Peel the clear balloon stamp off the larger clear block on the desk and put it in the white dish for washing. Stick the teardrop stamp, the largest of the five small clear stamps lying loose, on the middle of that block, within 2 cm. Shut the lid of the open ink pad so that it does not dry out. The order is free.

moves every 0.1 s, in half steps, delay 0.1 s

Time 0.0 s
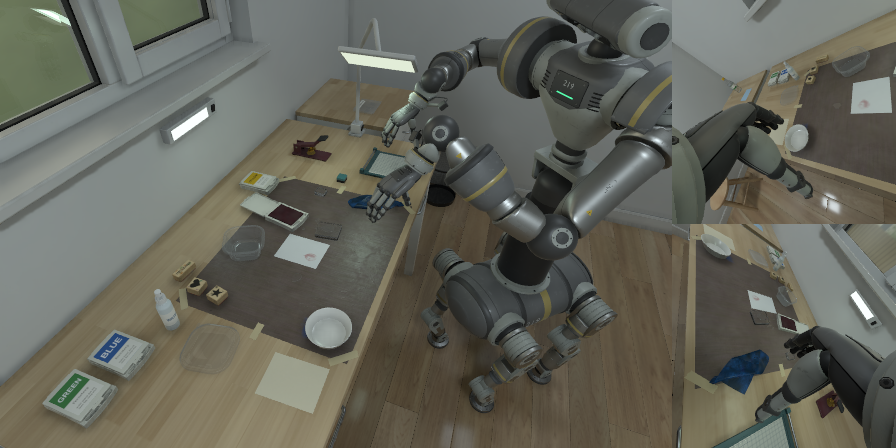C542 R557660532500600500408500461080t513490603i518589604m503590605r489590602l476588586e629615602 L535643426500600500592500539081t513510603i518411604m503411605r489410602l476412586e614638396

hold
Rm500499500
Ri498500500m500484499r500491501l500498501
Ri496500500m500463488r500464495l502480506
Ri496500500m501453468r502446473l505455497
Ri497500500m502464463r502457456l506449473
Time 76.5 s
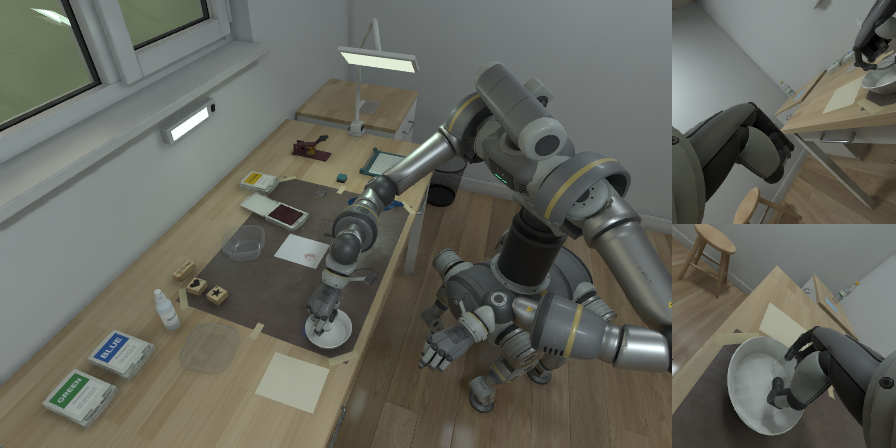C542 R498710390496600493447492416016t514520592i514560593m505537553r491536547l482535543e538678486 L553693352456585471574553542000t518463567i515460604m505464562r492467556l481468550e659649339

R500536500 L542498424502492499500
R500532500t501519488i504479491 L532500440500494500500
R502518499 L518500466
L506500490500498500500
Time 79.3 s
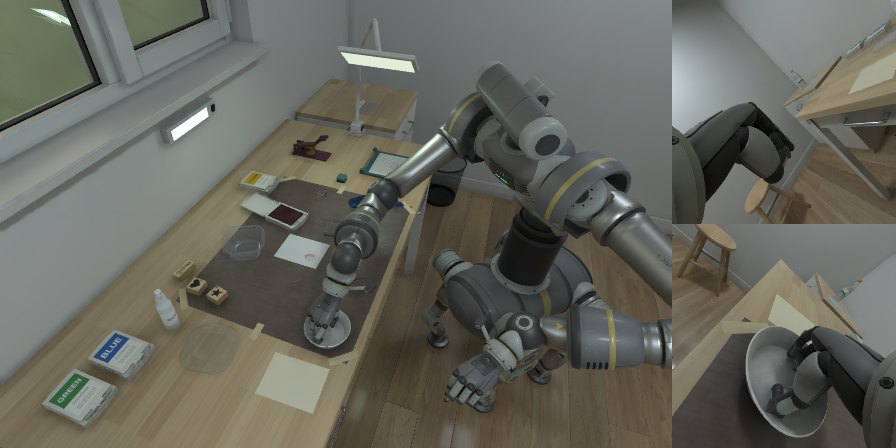C542 R498715389495600493447491416026t512512591i513565591m505536562r491534555l482532550e539680486 L560693339457585469572553546000t518463567i515460604m505464562r492467556l481468550e667641340

R500506500i500497500l501500498
R500500500t501503500i501496500m500500497l501500498
R500498500t501498501i499503502m500500503r500500502l500500502
R500490500r500500502l500500502
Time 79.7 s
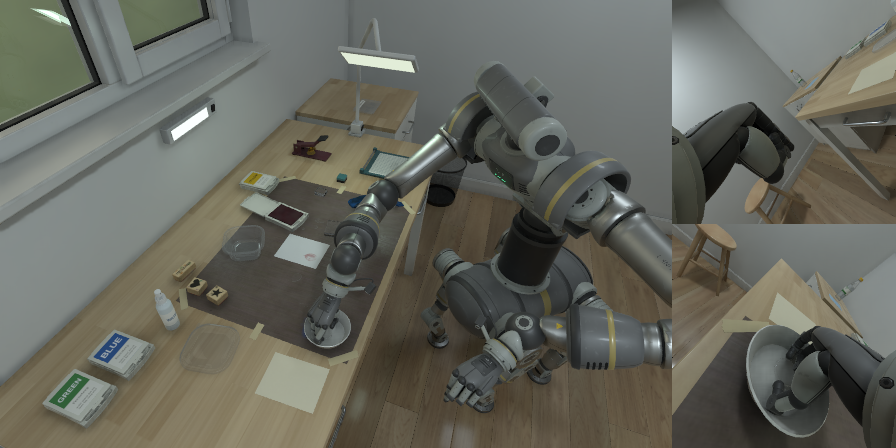C542 R498716390496600493447492416019t513517590i514561590m505536559r492534552l483533547e539680486 L560693339457585470572553546000t518463567i515460604m505464562r492467556l481468550e667641340

R500488500t500497500i499504501
Ri500501500r500500502l500500501
L500502500
R500500500r500500501 L500500500
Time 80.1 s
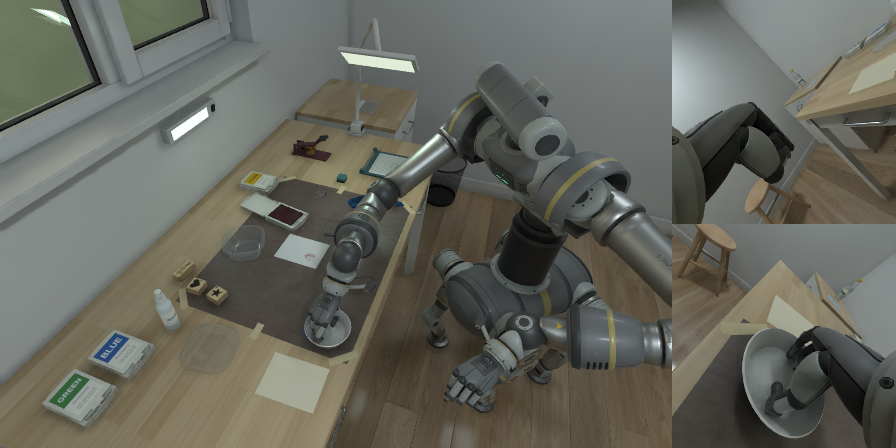C542 R498714390496600493447492416024t514514590i513565592m505536563r492534555l482533550e539680486 L560693339457585469572553546000t518463567i515460604m505464562r492467556l481468550e667641340

R500484500502502499500
R500460500504506498500
R498440501504510498500
R495430507505516497500
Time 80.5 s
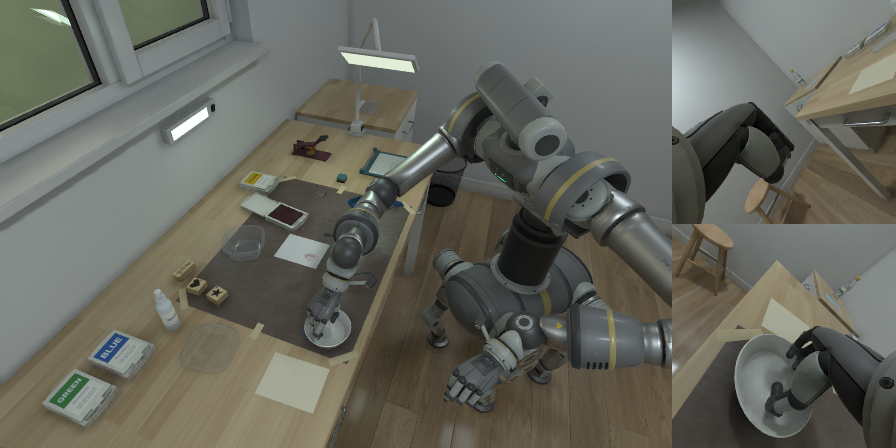C542 R498707390496600495443494418024t514514590i513565592m505536563r492534556l482533550e537677485 L560692339457585469572553546000t518463567i515460604m505464562r492467556l481468550e667640340

R490442519504524495500
R483466533503530496500
R477482543502536499500
R477488543502538499500
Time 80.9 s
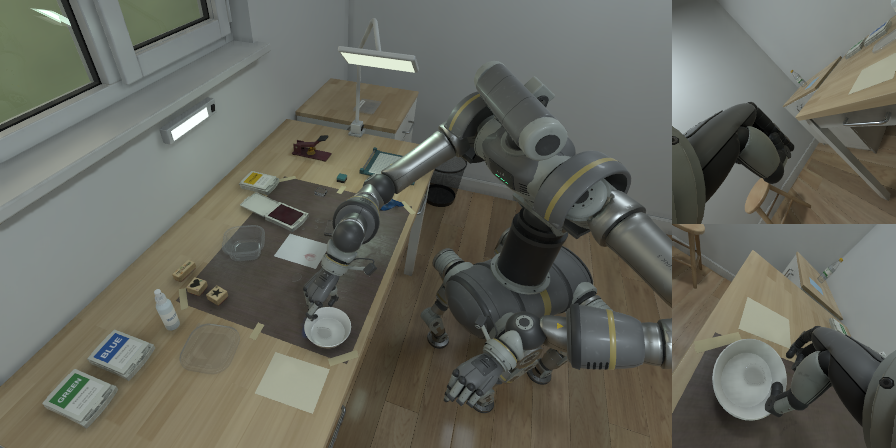C542 R495697397498600498426497432024t514514590i513565592m505536563r492534556l482533550e535675487 L560693339457585470572553546000t518463567i515460604m505464562r492467556l481468550e667640340

R479488542501536497500
R477488543501536497500e492496515
R477490543502538499500
R477490543502538499500
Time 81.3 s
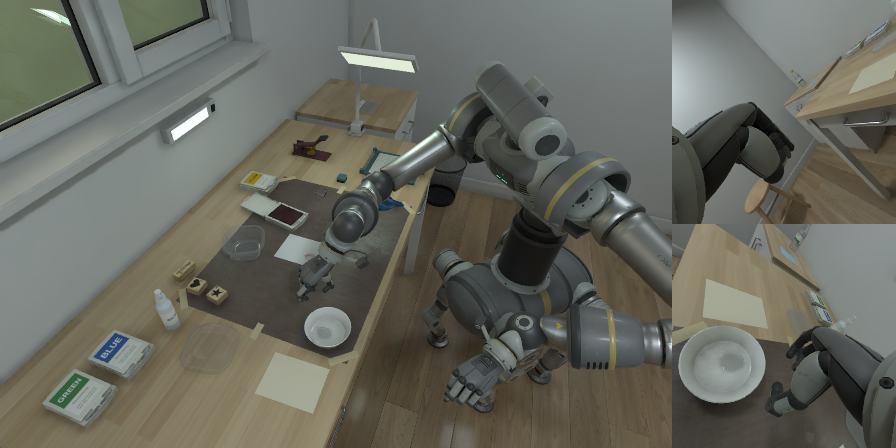C542 R490695406499600499410498456024t514514590i513565592m505536563r492534556l482533550e534675490 L560693339457585470572553546000t518463567i515460604m505464562r492467556l481468550e667640340

R477490543502536499500
R477490543502536499500
R477494543502538499500
R478504545502538499500
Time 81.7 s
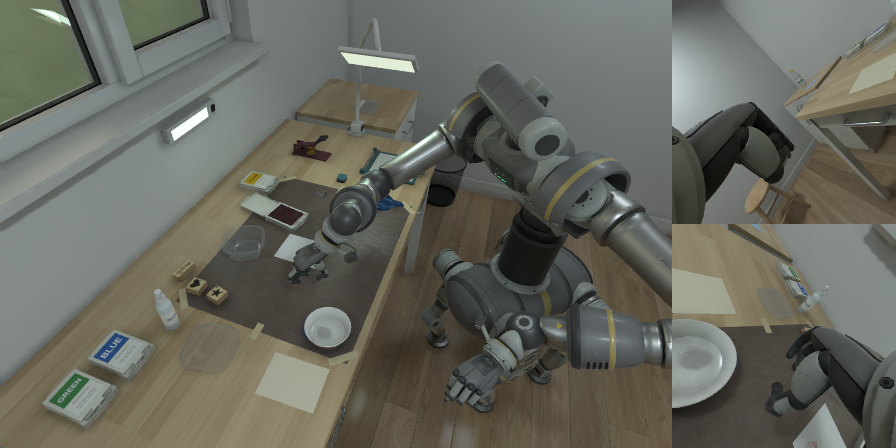C542 R486693416499600500401499483024t514514590i513565592m505536563r492534556l482533550e534675492 L560693339457585470572553546000t518463567i515460604m505464562r492467556l481468550e667640340

R478514545500536500500
R478522545500536500500
R478526545500538500500e500506513
R479526547500538500500
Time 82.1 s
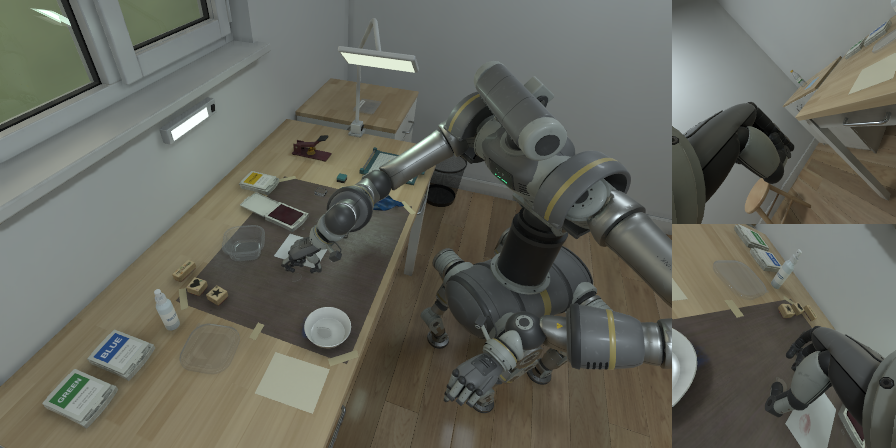C542 R481697426500600500401500512024t514514590i513565592m505536563r492534556l482533550e534677494 L560693339457585470572553546000t518463567i515460604m505464562r492467556l481468550e667640340

R479526547502536499500
R481526546502536499500
R484530538500534500500
R485538528500530500500
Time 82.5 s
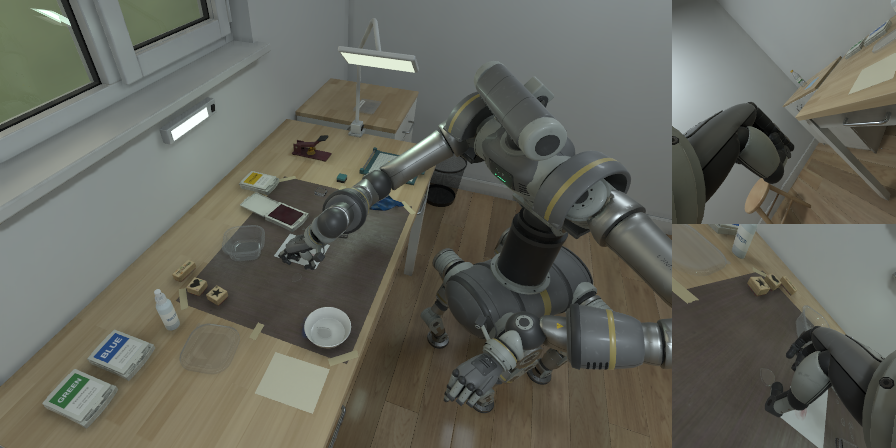C542 R477703436500600500408500538024t514514590i513565592m505536563r492534556l482533550e535679496 L560693339457585470572553546000t518463567i515460604m505464562r492467556l481468550e667640340

R492540515500524500500
R497538508500518500500
R497524504500510500500
hold
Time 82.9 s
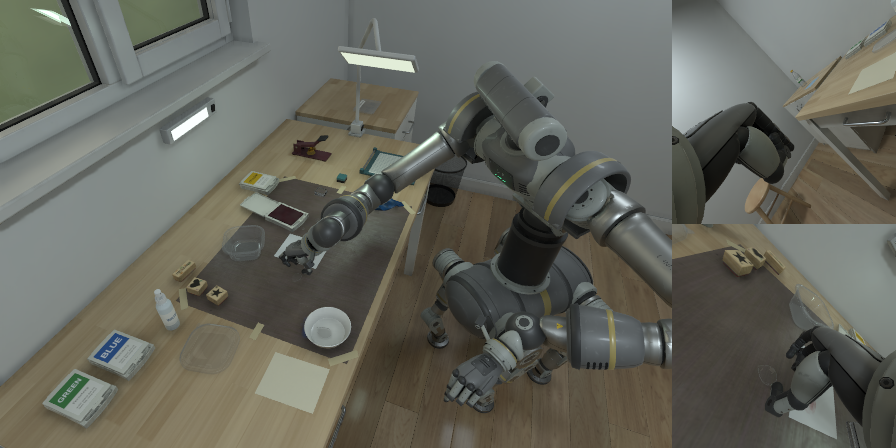C542 R476711439500600500414500551024t514514590i513565592m505536563r492534556l482533550e537681494 L560693339457585470572553546000t518463567i515460604m505464562r492467556l481468550e667640340

hold
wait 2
R503500501
R504498500
R504496500
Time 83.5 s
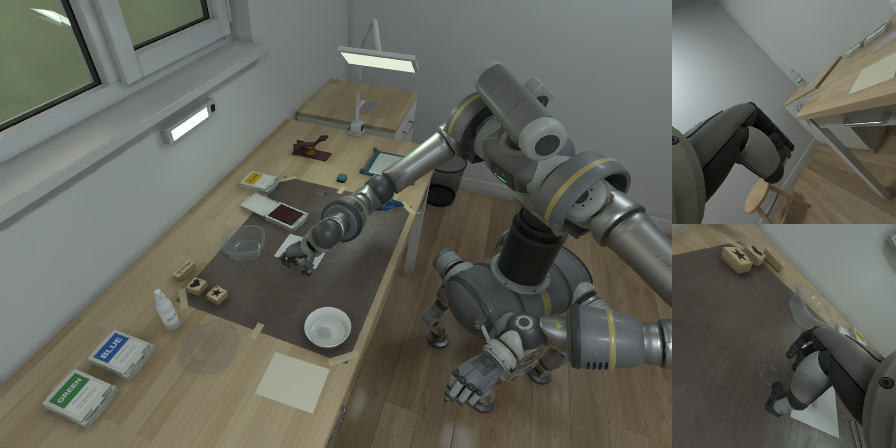C542 R476710439500600500414500551024t514514590i513565592m505536563r492534556l482533550e537681494 L560693339457585470572553546000t518463567i515460604m505464562r492467556l481468550e667640340

hold
hold
hold
R499514498501504502500
R498526496501506502500
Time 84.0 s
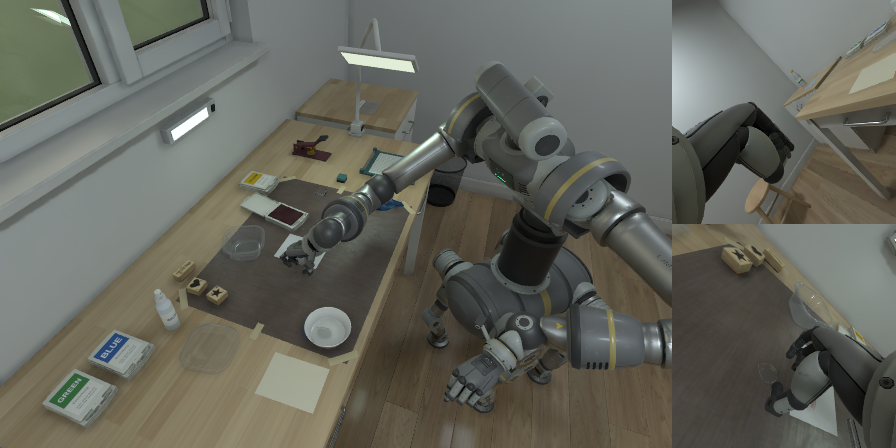C542 R477710439500600500414500551024t514514590i513565592m505536563r492534556l482533550e538681494 L560693339457585470572553546000t518463567i515460604m505464562r492467556l481468550e667640340

R499530498501506502500
R500524500
R500516500
R499510498
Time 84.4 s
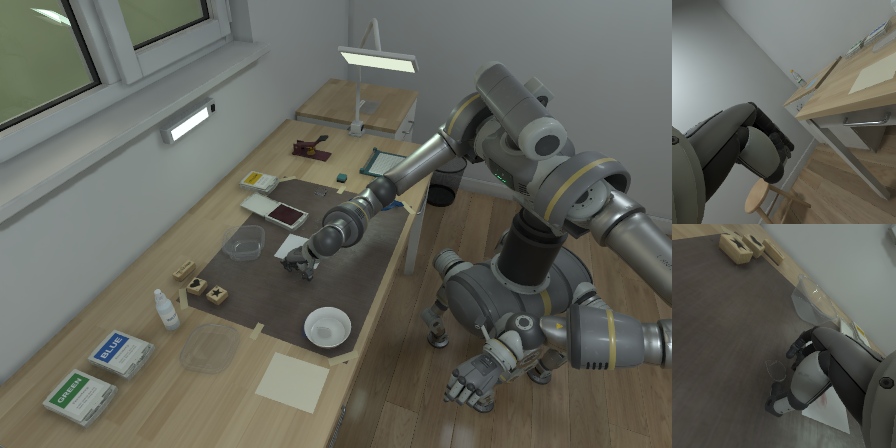C542 R476716438499600500416499554024t514514590i513565592m505536563r492534556l482533550e539683493 L560693339457585470572553546000t518463567i515460604m505464562r492467556l481468550e667640340

R499506498
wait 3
R500502500
R501504502
hold
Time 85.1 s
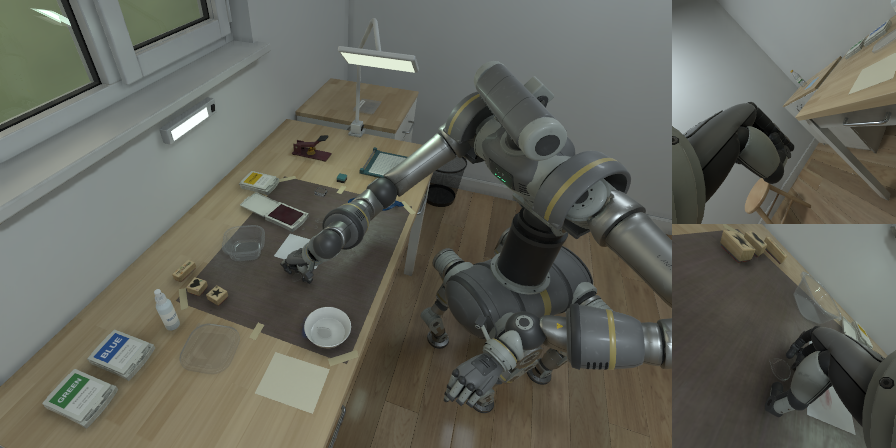C542 R476717438499600500416499554024t514514590i513565591m505536563r492534556l482533550e539683493 L560693339457585470572553546000t518463567i515460604m505464562r492467556l481468550e667640340

R500506500
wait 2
Rt500501500i500499500
R500504500t500504500i500495500
hold
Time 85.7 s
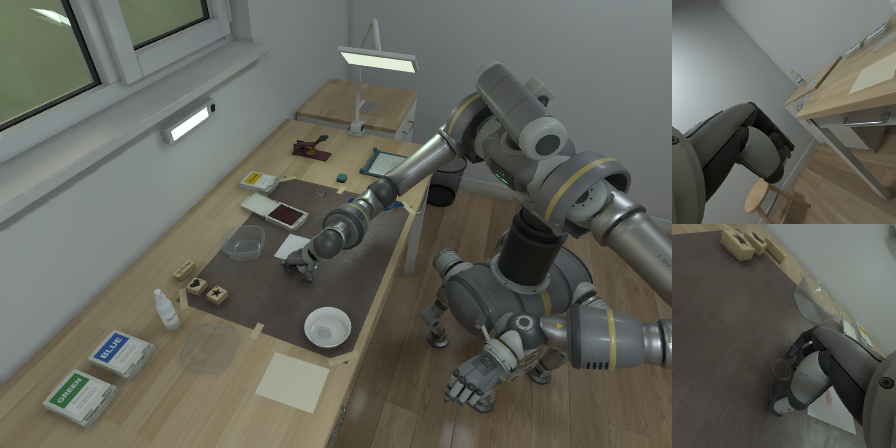C542 R476717438499600500416499554022t513515590i514563591m505536563r492534556l482533550e539683493 L560693339457585470572553546000t518463567i515460604m505464562r492467556l481468550e667640340

R500502500t500504501i500496501
Ri500496501
Ri501496501
Rt501503500i501495500
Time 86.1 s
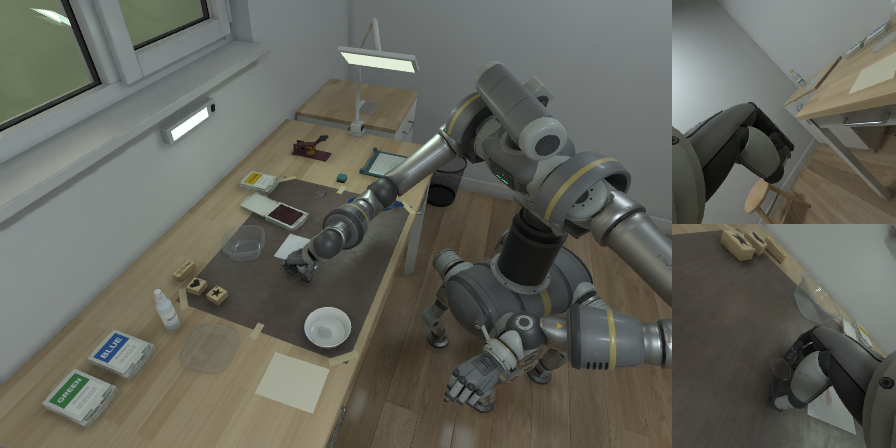C542 R476717438499600500416499554015t513519591i514557591m505536563r492534556l482533550e539683493 L560693339457585470572553546000t518463567i515460604m505464562r492467556l481468550e667640340

R500502500t501503500i500495500
Rt501504500i500495500
Rt500501499i500498499m500500499
Rt501504498i501496498m500500498r500500498l500500498
Ri501495497m500500497l501500498
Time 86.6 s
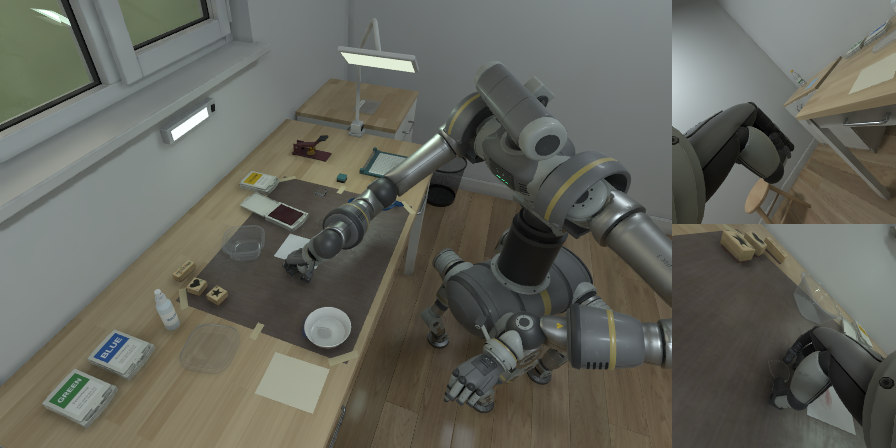C542 R476717438499600500416499554013t513520591i515555592m505536562r492534555l482533550e539683493 L560693339457585470572553546000t518463567i515460604m505464562r492467556l481468550e667640340

Ri501495498m500500497r500500497
Rm500500497l501500498
Rm500500497r500500498
hold
Rm500500497r500500498l500500498
hold
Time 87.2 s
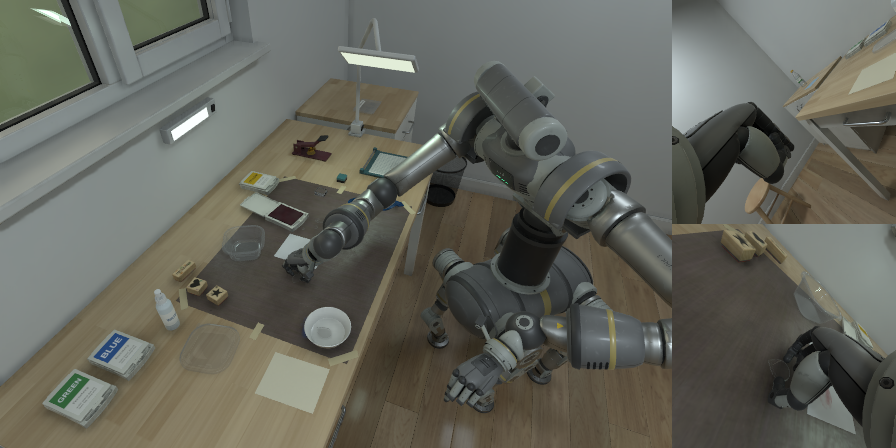C542 R476717438499600500416499554013t514521591i515556592m505536556r492533551l483533546e539683493 L560693339457585470572553546000t518463567i515460604m505464562r492467556l481468550e667640340

hold
R498498501m500500498r500500498l500501498
R498492501
R498484501
R501476502t499502499m500501499r500501499l500501499
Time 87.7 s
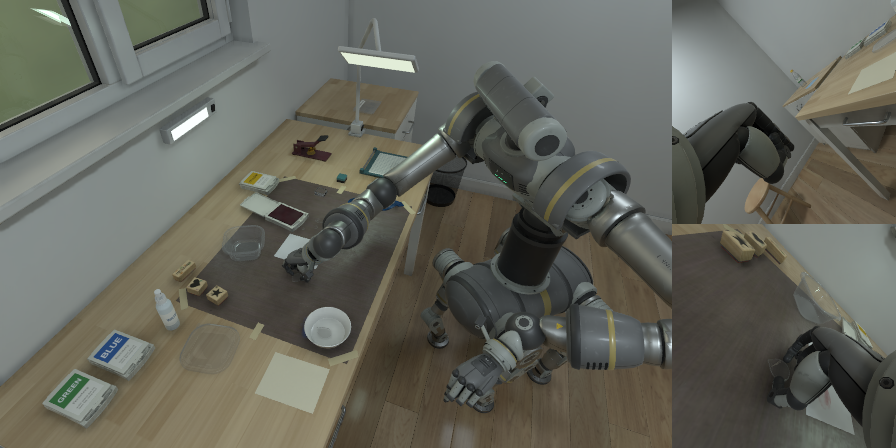C542 R476716438499600500416499554013t515521591i515556592m505536554r492533549l482534544e539683493 L560693339457585470572553546000t518463567i515460604m505464562r492467556l481468550e667640340

R504474503t498500499i500496499m500501500l500501500
R503476505i500497499m500501502r500502500l500500501
R502484504m500500503r500501501
Rt500501499r500500502l500500502
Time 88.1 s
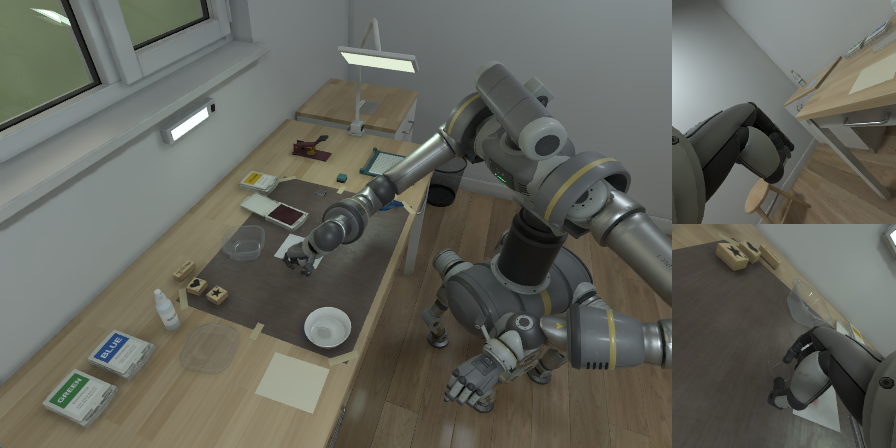C542 R477711439499600500416499554014t513520591i514555592m505537555r492535549l482534544e538682494 L560692339457585469572553546000t518463567i515460604m505464562r492467556l481468550e667640340

hold
hold
R510484515
R519468533t500503499i501496498
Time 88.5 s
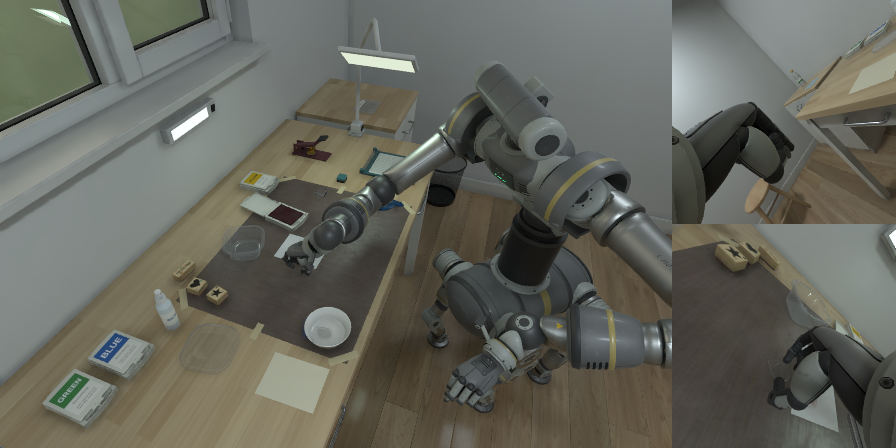C542 R478709440499600500416499554013t514520591i514555592m505537556r492535550l482534546e538682495 L559693338457585470572553546000t518463567i515460604m505464562r492467556l481468550e667640340

R528462553500498500500
R537466567500492500500
R543480579502486499500i501495498e506518594
R544494585502482499500t499503499i501494498r499501499l500500499e513516604
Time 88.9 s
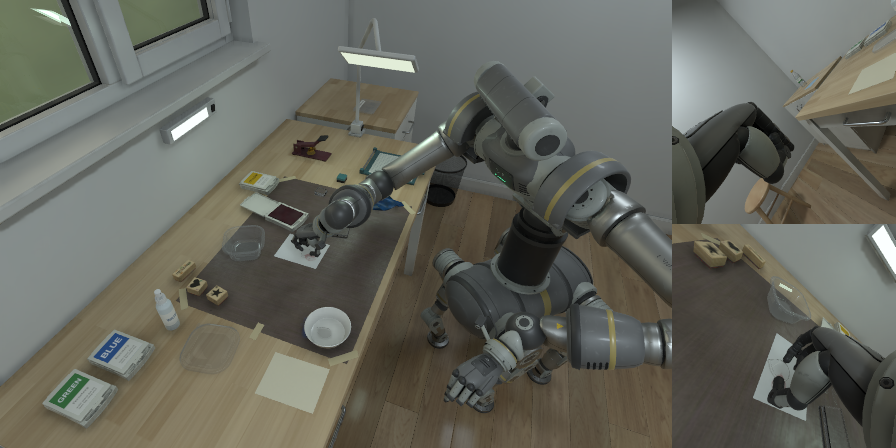C542 R486702454499600500413499549013t514521591i515556592m505537556r492535550l482534546e539685511 L560693339457585470572553546000t518463567i515460604m505464562r492467556l481468550e667640340

R543502588501480497500t499504498i501493497m500500499e522514608
R543502588499480498500t499505498m500500498r500501498l500500498e529510609
R545502587500478500500t499506497i501492496r500501498e532502610
R543504583502480499500m500500498l500501498e536494608
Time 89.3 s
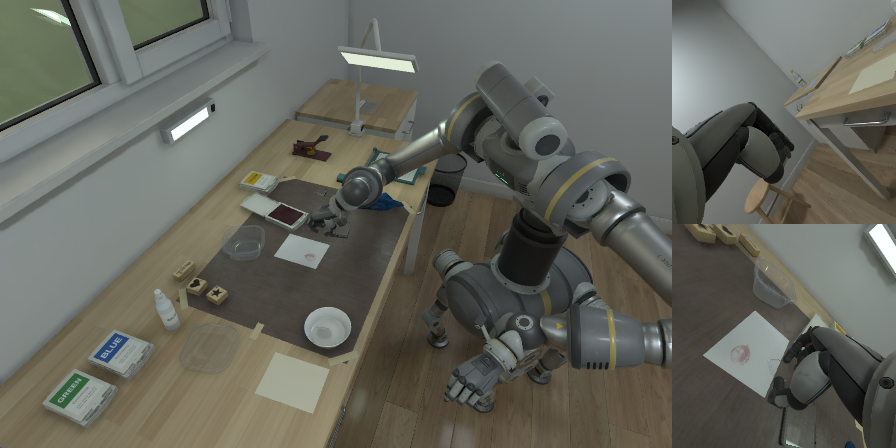C542 R496703473499600500406499534013t514521591i514555592m505537555r492536548l482534544e545687535 L560693339457585470572553546000t518463567i515460604m505464562r492467556l481468550e667640340

R539510575501484497500i502491496
R532516562499488498500t500505497i502492497m500501499r500500499
R523526544500492500500t499503498i501495498
R514534527t499502498m500500501r500499501l501499501
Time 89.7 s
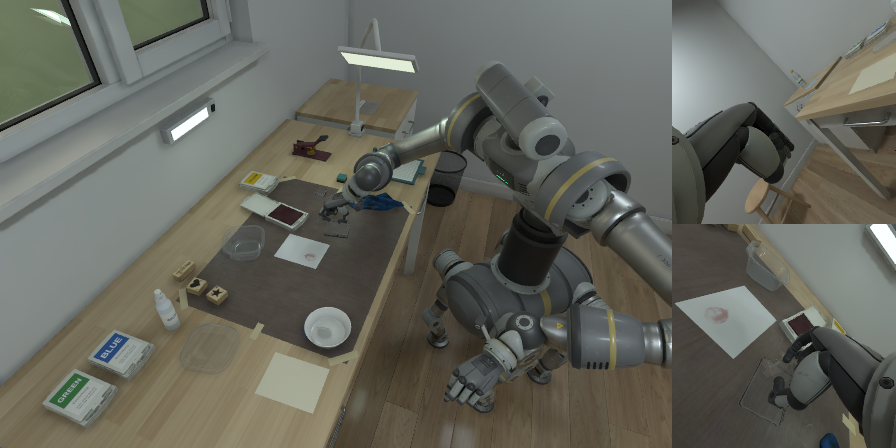C542 R504706486499600500403499525013t514521591i515556592m505538553r491536547l481535543e554685552 L560692339457585469572553546000t518463567i515460604m505464562r492467556l481468550e667640340

R507532514m500499502l501499502
R506526508r500499502
R502520504m500500502
R500514500
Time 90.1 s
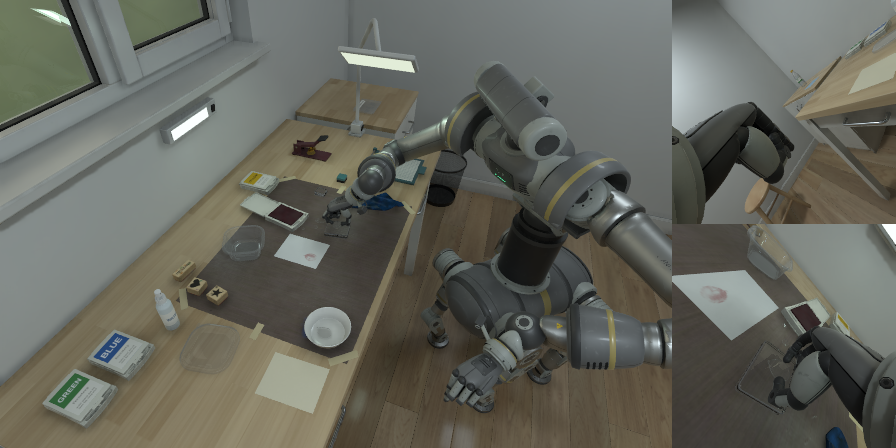C542 R505712489499600500403499525013t514521591i515556592m505537555r492535549l482534545e558686555 L560693339457585470572553546000t518463567i515460604m505464562r492467556l481468550e667640340

R499508498
hold
R500500500
hold
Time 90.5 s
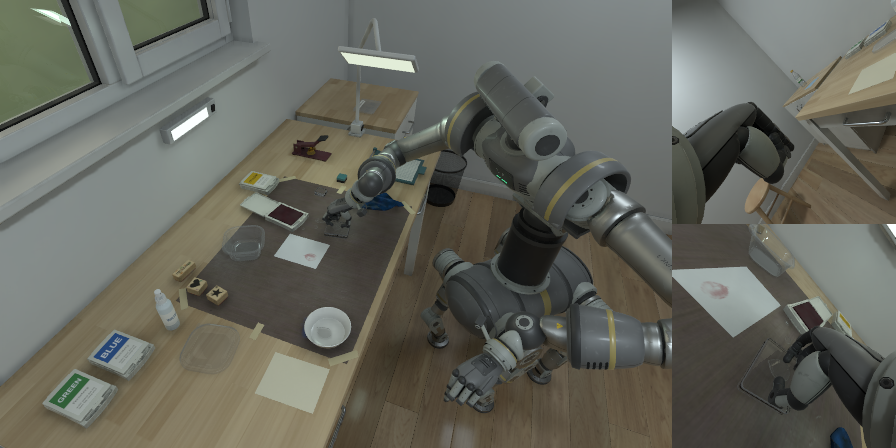C542 R505713488499600500403499525013t514521591i515556592m505537556r492535549l482534545e558686555 L560693339457585470572553546000t518463567i515460604m505464562r492467556l481468550e667640340

hold
R500502500
R500504500
R500504500
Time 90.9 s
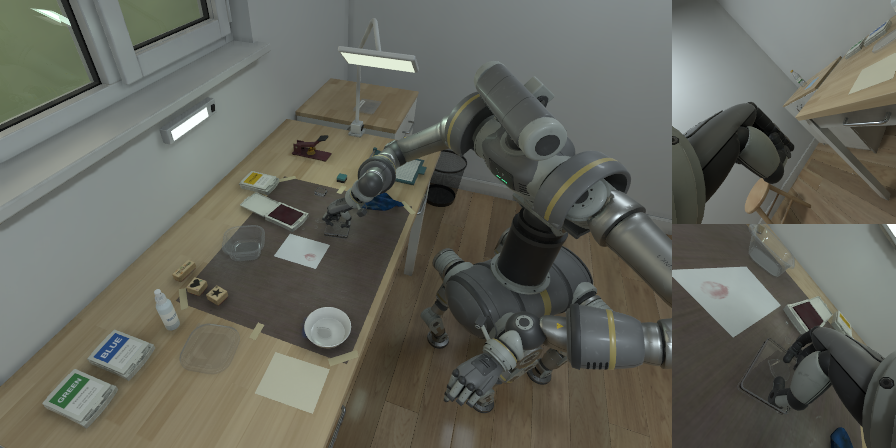C542 R505713488499600500403499525013t514521591i515556592m505537556r492535549l482534545e558686555 L560693339457585469572553546000t518463567i515460604m505464562r492467556l481468550e667640340

R500506500
Rt500503499i501494498
Rt500504498m500500499r500501499
Rt499505498i501493497m500500498l500500499
Ri501492497r500501498
R500504500t499506498i501491497m500500498l500501499
R500500500t500506498l500501499
R500498500
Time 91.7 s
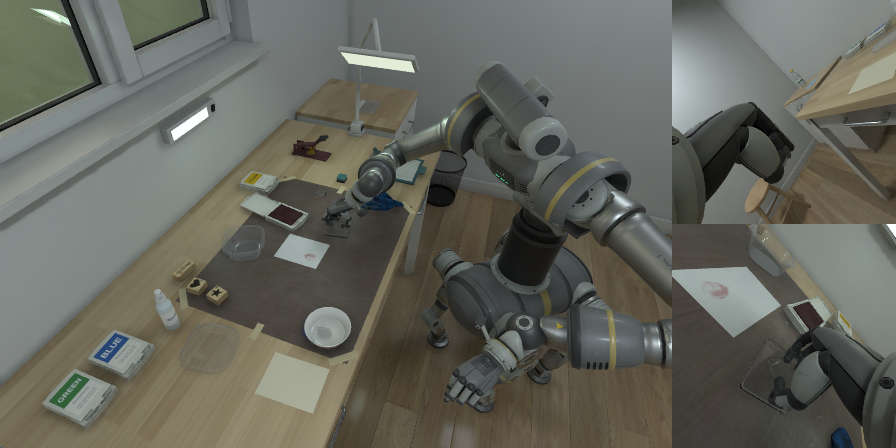C542 R505713488499600500403499525013t513521591i514555592m505537553r492536548l482535543e558686555 L560693339457585470572553546000t518463567i515460604m505464562r492467556l481468550e667640340

R500494500i502491496
R500492500
R500492500t499505497i501492496
Rt499503498i500495497
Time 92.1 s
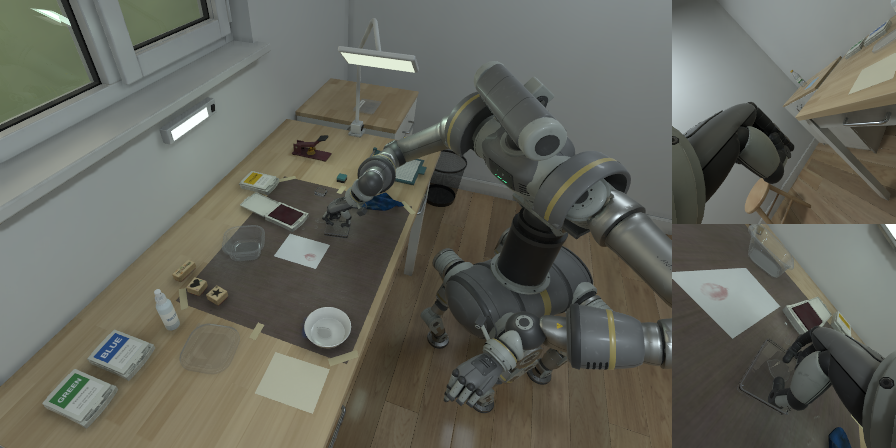C542 R505712488499600500403499525013t514520592i515555592m505537553r492536547l482535543e557686555 L560693339457585470572553546000t518463567i515460604m505464562r492467556l481468550e667640340

Rt499502498m500500501r500500501l501499501
Ri501495498m500500502r500499501
Rr500499502l500499502
hold
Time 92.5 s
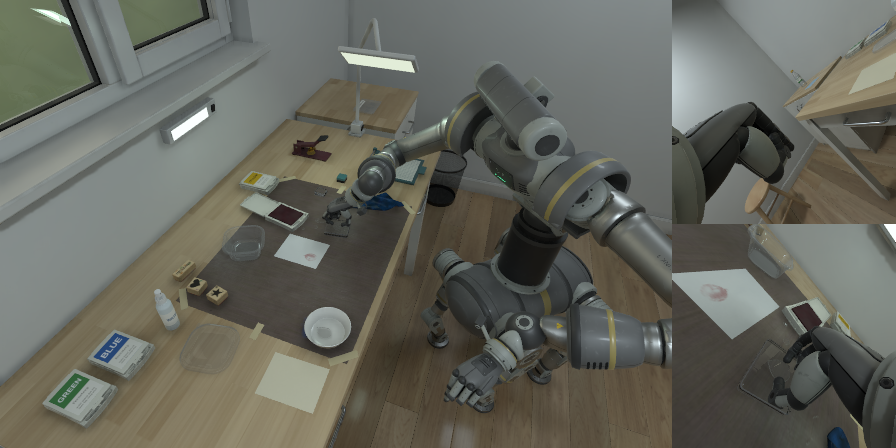C542 R505712488499600500403499525013t513521591i514555592m505537555r492535549l482534544e557686555 L560693339457585469572553546000t518463567i515460604m505464562r492467556l481468550e667640340

R500504500
R500508500
R500508500
R500506500
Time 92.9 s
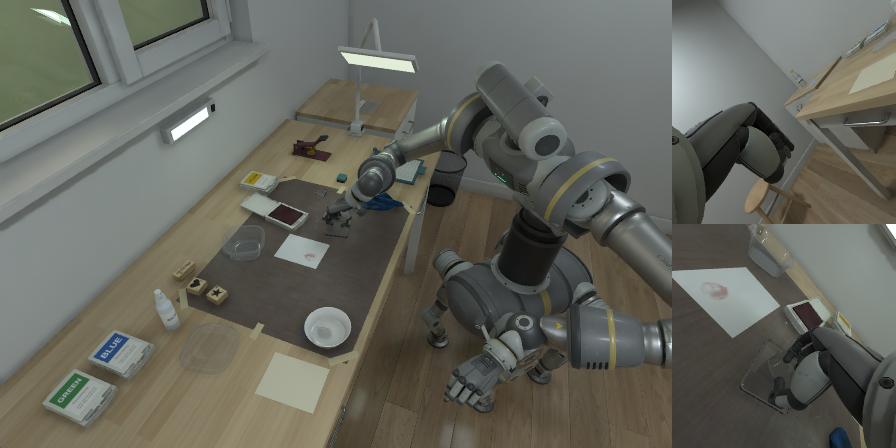C542 R505713488499600500403499525013t513521591i515555592m505537555r492535550l482534545e558686555 L560693339457585470572553546000t518463567i515460604m505464562r492467556l481468550e667640340

R500504500
Rm500500501l501500500
Rt499503498i501494497
Rt499504498i501493497m500500499r500500499l500500499
Ri501494498
Rt500501499i501498499m500500499
Rt500499500i500500501m500500501r500500501l500500501
Ri500501500r500500501
Rt500498500
Ri500502500
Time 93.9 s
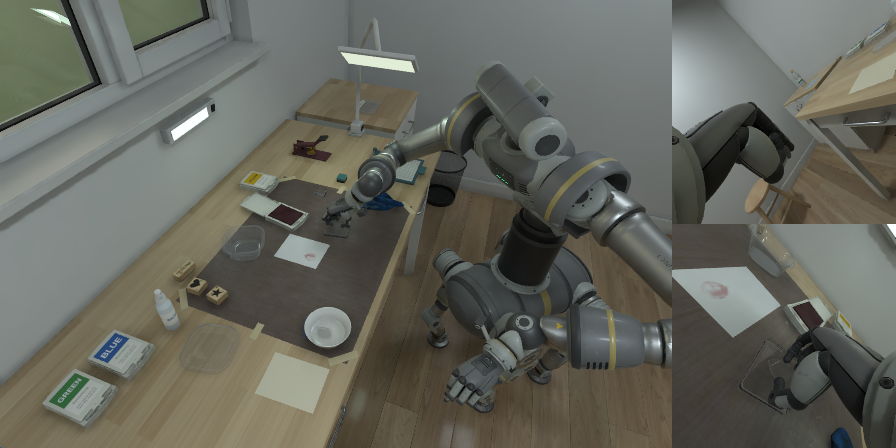C542 R505713488499600500403499525014t513519591i515556591m505537556r492535550l481534545e558686555 L560693339457585470572553546000t518463567i515460604m505464562r492467556l481468550e667640340

Rt499496500i499504500
Rt499495500i499506500
R500502500
Ri499504501
Rt500498501
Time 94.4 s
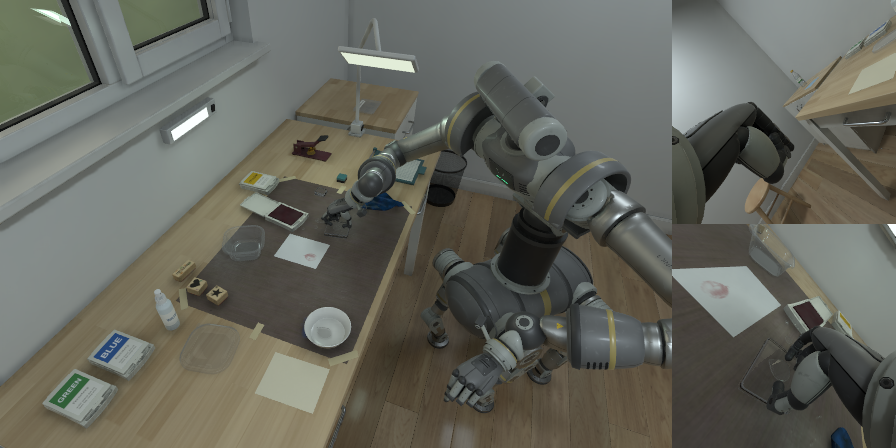C542 R505713488499600500403499525022t512515590i514561591m505537556r492535550l481534545e558686555 L560693339457585470572553546000t518463567i515460604m505464562r492467556l481468550e667640340

Rt501502500m500499507r500499506l501499505
Ri500498500m500499506
Rt501505499i501495499m500500503r500499503l501499502
Rt501507498i501493498m500500497r500500498l500500498
R500500500t501506499m500500497l501500498
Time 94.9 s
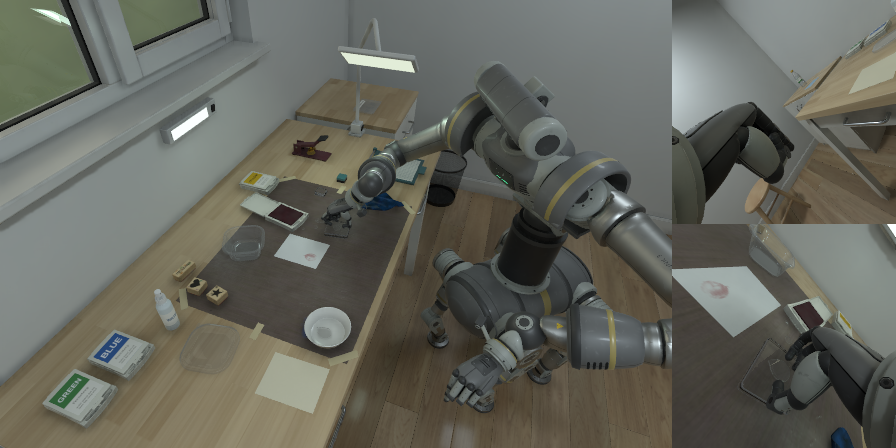C542 R505713488499600500403499525017t513518590i514558591m505537561r492534555l482533549e558686555 L560693339457585470572553546000t518463567i515460604m505464562r492467556l481468550e667640340

R500484500m500500497r500500498l501500498
R498464501t500499501i500500501m500500497r500500498l501500498
R496446502t500498500i500501501l500500498
R491438505t500499500i500503501m500500501l499501500
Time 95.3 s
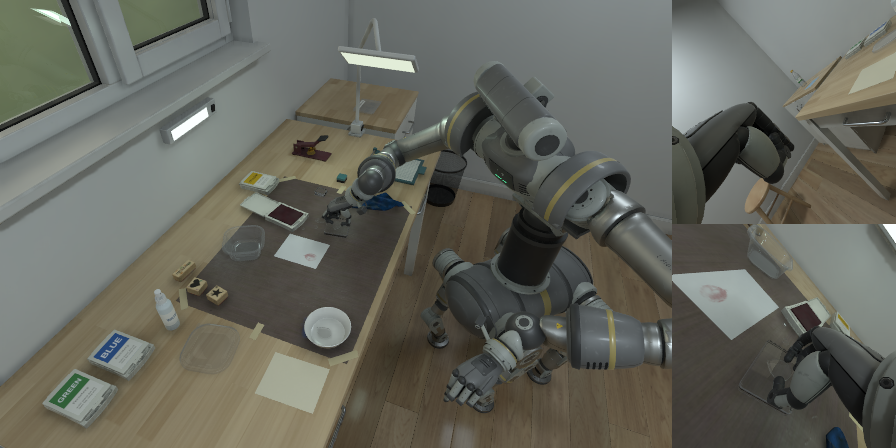C542 R505708489499600500403499525013t514520590i515556591m505537557r492534551l483533546e556685554 L560693339457585470572553546000t518463567i515460604m505464562r492467556l481468550e667640340

R469444514501504502500m500500505r500499503l500500502
R448456525502506504500i499503500e476472501
R458476519501506502500m500500504r500500502l500500501
R484494508r500500501l500500501
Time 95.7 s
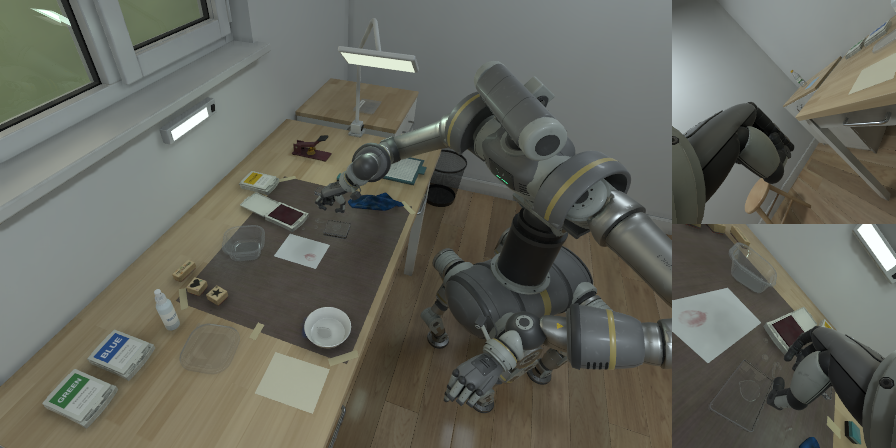C542 R497697493498600501404497528016t514520590i514559591m505537561r492533554l482533548e551680554 L560693339457585470572553546000t518463567i515460604m505464562r492467556l481468550e667640340

R497500499r500500501l500500501
Rr500500501
R500500500l500500502
R500500500r500501501
R483500507501502502500i500499500
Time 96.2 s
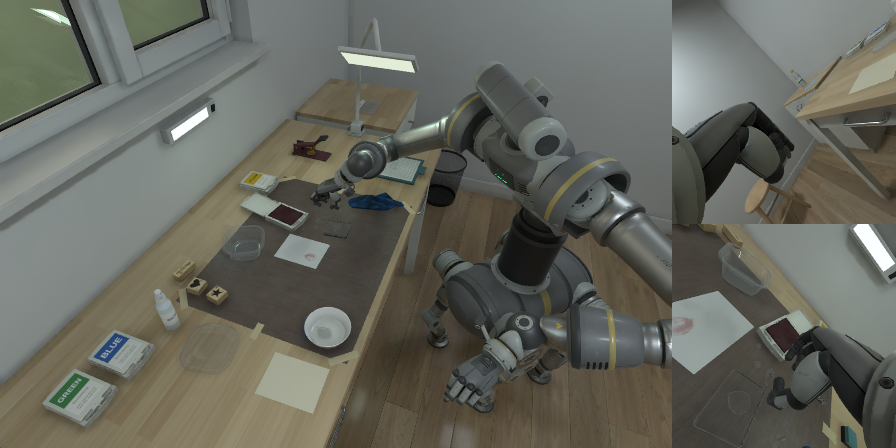C542 R496697493498600501404498529016t514520590i514560591m505536562r492533555l482533549e551680554 L560693339457585470572553546000t518463567i515460604m505464562r492467556l481468550e667640340

R456500519501506502500
R431500531502508504500
R416498539501510506500
R410498540501510506500
